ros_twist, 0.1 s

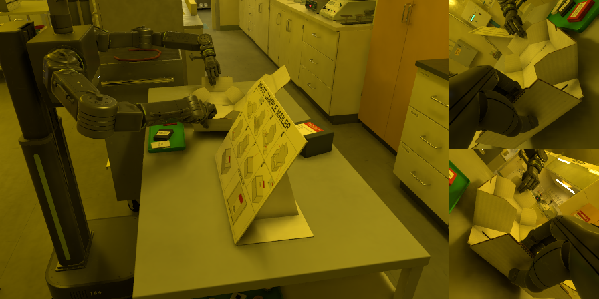R 514 -178 67, 30 34 -89, 24 88 41, 12, tips 13 26 104, 20 50 106, 6 50 105, -8 34 56, -18 33 50. L 583 212 81, 16 -28 -95, 6 96 -27, 6, tips 13 -30 105, 20 -49 106, 5 -48 106, -8 -34 55, -18 -33 50. Base. Camera 404 -1365 621, 12 86 -49, 99 -15 -2

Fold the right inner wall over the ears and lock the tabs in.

right_twist: {linear: {x: 0.000, y: 0.000, z: 0.000}, angular: {x: 0.00, y: 0.00, z: 0.00}}
right_gripper: {position: 0.005}
right_thumb: {thumb_x: 0.001, thumb_y: 0.015, thumb_z: 0.010}
right_index: {index_x: 0.000, index_y: -0.028, index_z: 0.001}
right_middle: {middle_x: 0.000, middle_y: -0.028, middle_z: 0.001}
right_ring: {ring_x: 0.000, ring_y: 0.000, ring_z: 0.000}
right_little: {little_x: 0.000, little_y: 0.000, little_z: 0.000}
left_twist: {linear: {x: 0.000, y: 0.000, z: 0.000}, angular: {x: 0.00, y: 0.00, z: 0.00}}
left_gripper: {position: 0.000}
left_thumb: {thumb_x: 0.000, thumb_y: -0.027, thumb_z: -0.010}
left_index: {index_x: 0.001, index_y: 0.031, index_z: -0.009}
left_middle: {middle_x: 0.000, middle_y: 0.022, middle_z: -0.009}
left_ring: {ring_x: 0.000, ring_y: 0.000, ring_z: 0.000}
left_little: {little_x: 0.000, little_y: 0.000, little_z: 0.000}
cmd_vel: {linear: {x: 0.000, y: 0.000}, angular: {z: 0.00}}
